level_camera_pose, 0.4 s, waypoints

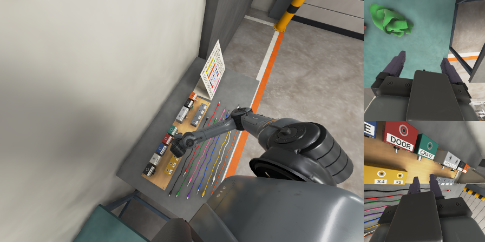R -15 830 211, 3 84 55, -10 -54 83, 28. L -447 753 -495, 0 100 0, 71 0 71, 94. Base. Head -45 68. Camera 975, 0 93 37, 100 0 0
R496707303503584555490446583028 L388688126500600500571500571094 B500500500 E500500

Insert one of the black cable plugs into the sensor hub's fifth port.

R517714317515571569454444568028
